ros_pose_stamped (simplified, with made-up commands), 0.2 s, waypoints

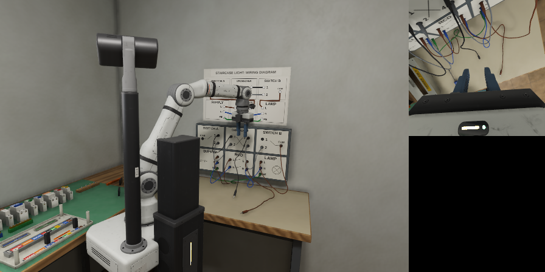R -92 -547 358, 4 -11 -99, -100 6 -5, 32. Base. Camera -730 605 556, 61 -78 -16, -79 -62 2
pose: {position: {x: -0.0921, y: -0.5470, z: 0.3582}, orientation: {x: 0.682, y: -0.729, z: 0.053, w: 0.023}}
gripper: {position: 0.0321}
base: {forward: 0.0000, left: 0.0000, turn_left: 0.000}

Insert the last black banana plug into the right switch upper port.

pose: {position: {x: -0.0932, y: -0.5368, z: 0.3228}, orientation: {x: 0.543, y: -0.836, z: 0.076, w: 0.010}}
base: {forward: -0.0001, left: 0.0000, turn_left: 0.000}
